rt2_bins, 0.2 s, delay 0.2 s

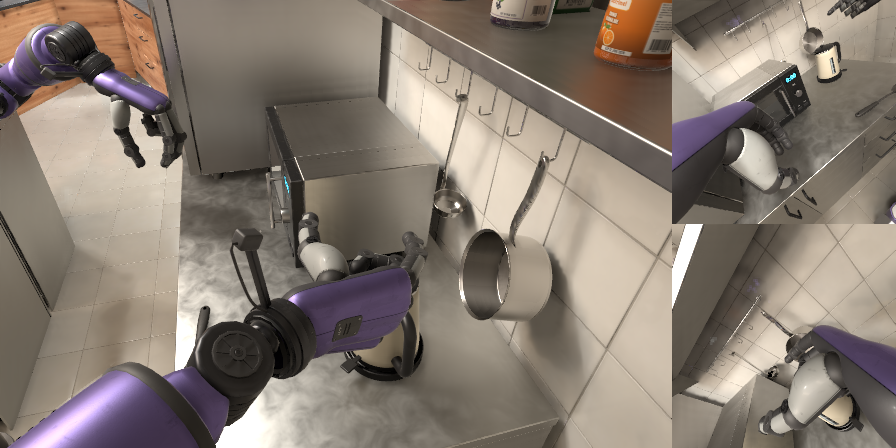R 915 -199 392, 26 96 -12, 94 -28 -20, 96, tips 27 -3 218, 27 164 219, 11 76 130, -17 70 116, -38 68 105. L 518 451 250, -1 -18 -98, -98 21 -3, 46, tips 26 -46 218, 41 -118 220, 11 -118 220, -17 -71 116, -37 -68 104. Camera 728 -747 829, 20 78 -59, 97 -25 0

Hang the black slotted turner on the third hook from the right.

0 105 141 117 106 130 133 149 128 134 128 128 122 128 128 128 128 128 128 128 128 128 128 128 128 128 128 128 128 186 128 128 128 128 128 128 128 128 128 128 128 128 128 128 128
